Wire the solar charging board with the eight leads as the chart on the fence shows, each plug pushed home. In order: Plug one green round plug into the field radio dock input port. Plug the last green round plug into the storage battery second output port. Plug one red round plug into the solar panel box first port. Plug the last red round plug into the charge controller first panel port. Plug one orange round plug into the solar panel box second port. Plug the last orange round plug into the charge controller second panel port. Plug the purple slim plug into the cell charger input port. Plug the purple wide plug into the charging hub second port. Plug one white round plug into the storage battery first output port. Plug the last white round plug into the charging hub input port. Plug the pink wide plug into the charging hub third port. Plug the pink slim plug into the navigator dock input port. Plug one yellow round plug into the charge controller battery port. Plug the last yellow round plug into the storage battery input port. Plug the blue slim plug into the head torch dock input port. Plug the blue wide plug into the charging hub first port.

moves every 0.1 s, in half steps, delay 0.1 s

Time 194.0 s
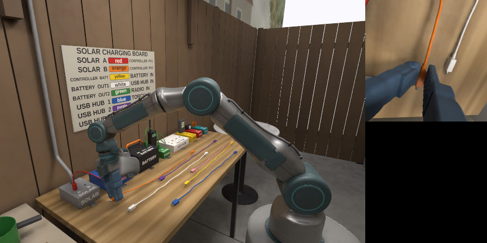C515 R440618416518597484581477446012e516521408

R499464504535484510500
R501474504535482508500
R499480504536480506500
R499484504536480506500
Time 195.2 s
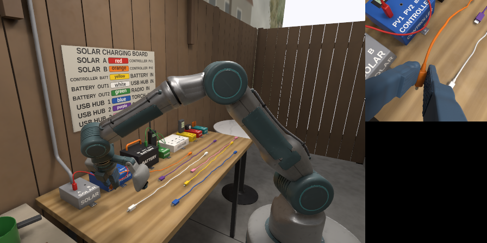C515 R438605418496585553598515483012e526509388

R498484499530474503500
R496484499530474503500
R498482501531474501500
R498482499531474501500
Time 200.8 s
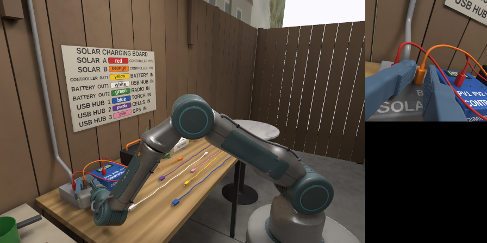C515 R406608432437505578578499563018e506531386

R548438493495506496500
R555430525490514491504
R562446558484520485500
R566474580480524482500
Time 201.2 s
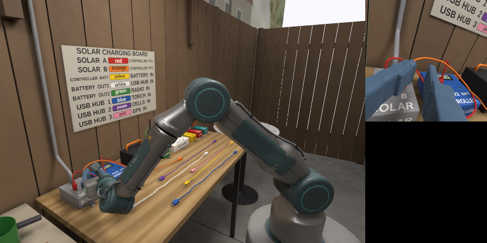C515 R414598431441509580580499560018e515520385

R568494587479526479500
R571502585476526481500
R575504586474526482500
R577502585473526484500
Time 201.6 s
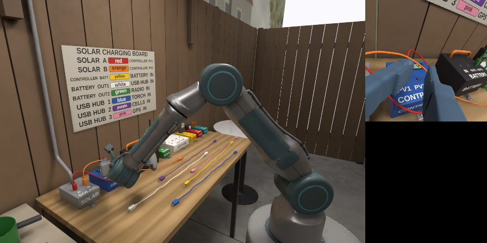C515 R429596449459531586590495544022e524511391

R580502584473524486500
R581504580470524487500
R583504579470524489500
R582504576469524493500
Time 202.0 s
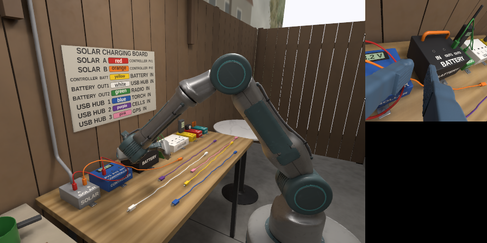C515 R446597466477551583595493530022e533505399

R584502577468524495500
R584502575468524497500
R585502573468522501500
R585502573468522503500
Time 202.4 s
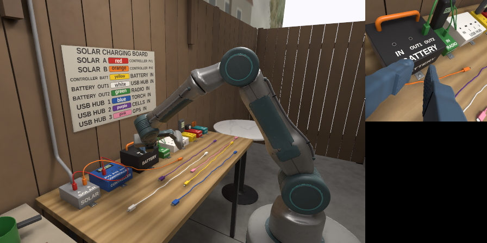C515 R462598481492569572599496515022e541500407

R586502571467524505500
R582502570469524506500
R583502566471524508500
R580502563470522510500
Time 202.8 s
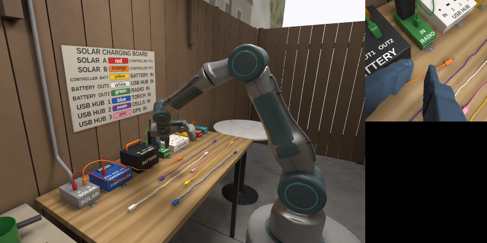C515 R479599496499583556600502499022e550498415

R578500560469522514500
R573502557471520514500
R567500549472518517500
R556500537471516521500
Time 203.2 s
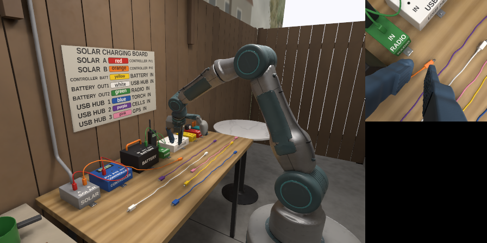C515 R495599508497592538598510483022e557497422

R541500523470512523500
R524500511474522526500
R508498502478558525500
R501496498481594524500
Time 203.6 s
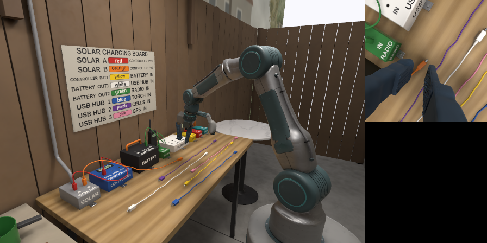C515 R502600513484596521591522466022e563497428

R499498498483610522500
R501498498483612522500
R501498498483612524500
R501496498483612524500
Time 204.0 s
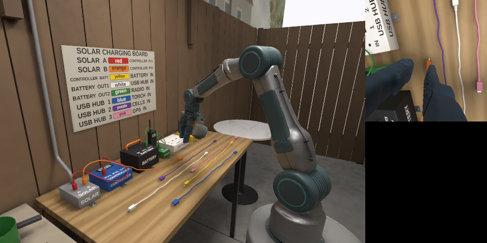C515 R502600513485597521546526415022e563497429

R501496496483610524500
R501496496483610524500
R502498499483612524500
R502498499483612522500
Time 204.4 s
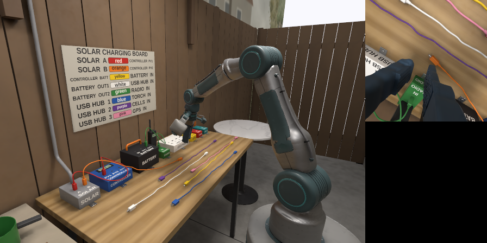C515 R502599513484596521458513410022e564497429

R501498498483612522500
R499498498483610524500
R501498498483610524500
R502496499483612524500
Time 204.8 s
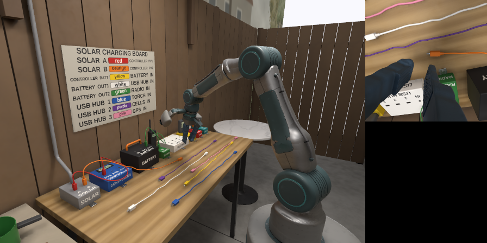C515 R502600513485597521406493466022e563497429

R501496498483612524500
R501496498483612524500
R501498498483612522500
R501498498486594519500
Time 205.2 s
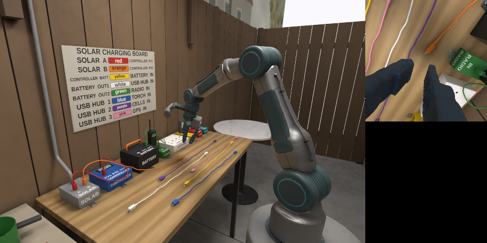C515 R502599513485597520414477545022e563497429

R501498498493554510500
hold
hold
hold
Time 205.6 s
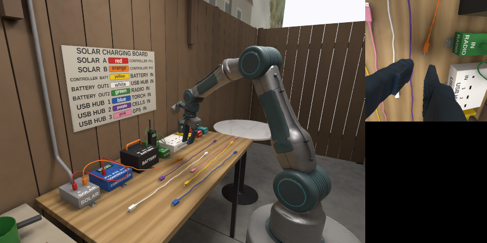C515 R502600513485597520435475572022e563498429

hold
hold
R499498496
hold
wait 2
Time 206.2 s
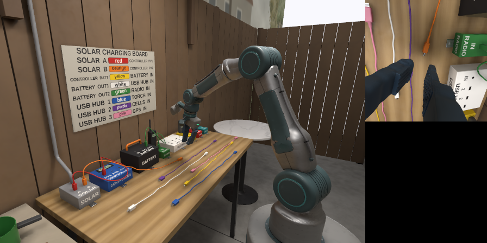C515 R502600513485597521435475572022e563498429

R481534501
R462570501
R451594502
R456586500
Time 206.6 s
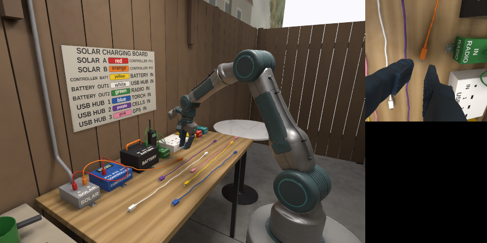C515 R499607513485597520435475572022e559500432

R472570496501498502500
R486554492
R496536493
R499524498500500500500
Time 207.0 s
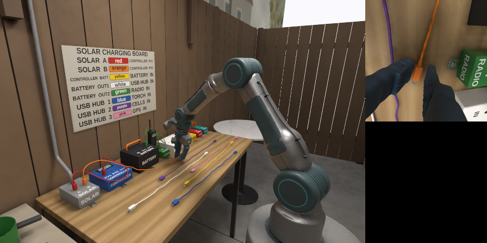C515 R492623513485597521434474571022e552506438

R502514501
R502510499
hold
R501504498
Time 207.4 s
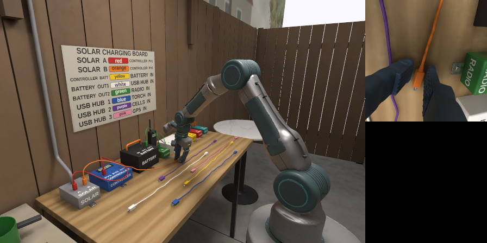C515 R492626513485597520434475571021e551508440

R501504498500500500479
hold
hold
hold
hold
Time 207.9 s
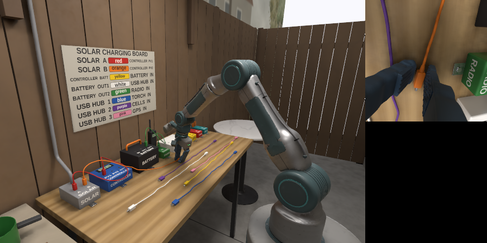C515 R492626513485597520434475571012e551508440

hold
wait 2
R500488500
R500470500
R501444498
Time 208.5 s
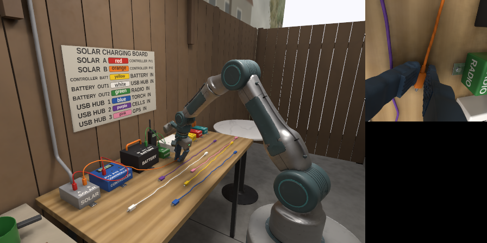C515 R492626513485597520434475571012e551508440

R504430495501502502500
R508434486504510509500
R514448473505520518500
R504462464505524524500
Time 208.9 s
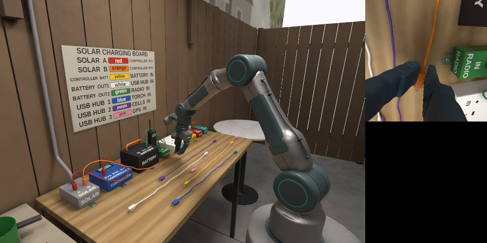C515 R492616513484596521436473572012e555503434

R490470457505524526500
R476480455504524528500
R470484454504524530500
R466484453504524530500
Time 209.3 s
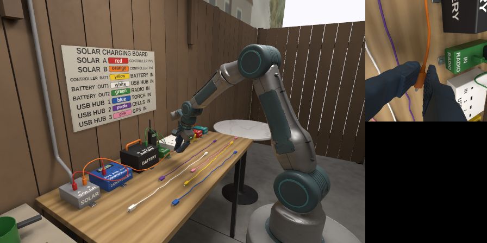C515 R491608504470591530457459581012e562496425

R464484452504524530500
R460484451501522532500
R458484452501520534500
R453482453501520534500
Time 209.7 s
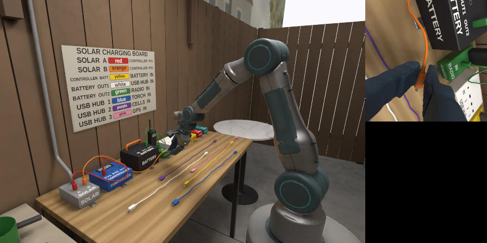C515 R483606495457582539481450585012e564493417

R452482451499520533500
R448482449499520533500
R448480449498518535500
R444480448498516535500
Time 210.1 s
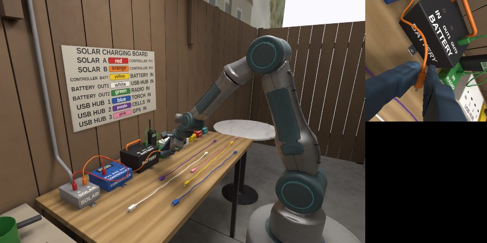C515 R474603486446570546506448585012e564492413

R444478448498516535500
R444480450498516537500
R445480455498514537500
R444482457496514536500
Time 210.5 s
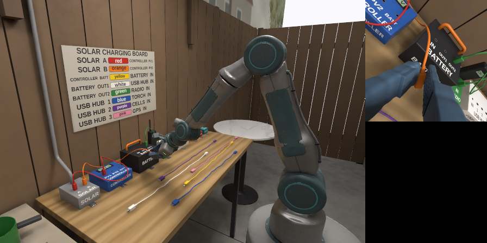C515 R462599476436556553529454584012e559493409

R441482458496514536500
R441482458498512537500
R443482460498512537500
R444482463498512537500
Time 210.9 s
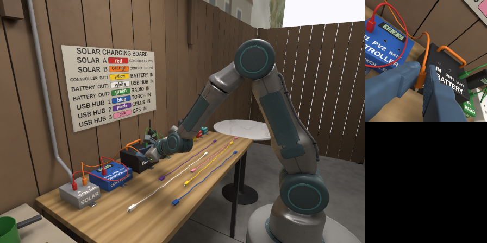C515 R451596469430542559546464581011e551496407

R443482467498512537500
R442482471497512539500
R443486475497512539500
R443498481499512537500
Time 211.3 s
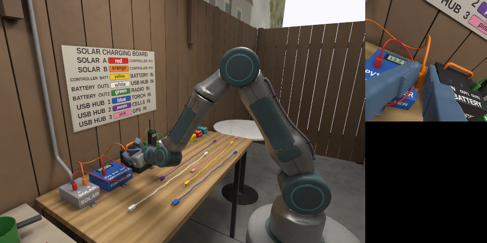C515 R438593461427522565563482576011e539501405

R442516491500512535500
R441544510500512527500
R445562524499510516500
R467546521
